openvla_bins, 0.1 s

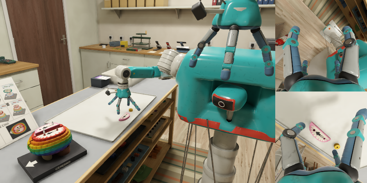R -81 96 1134, 0 93 36, 41 -33 85, 105, tips 0 -59 123, 95 0 110, 0 60 123, -96 0 109. L 190 -53 413, -1 94 35, -89 -16 42, 126, tips 0 73 123, 73 0 123, 0 -73 123, -73 0 123. Base. Camera 550, 1 -94 -35

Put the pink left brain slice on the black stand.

128 136 131 128 127 128 213 128 128 128 128 128 128 128 128 128 128 128 128 128 128 128 128 128 128 255 128 128 128 128 128 128 128 128 128 128 128 128 128 128 128
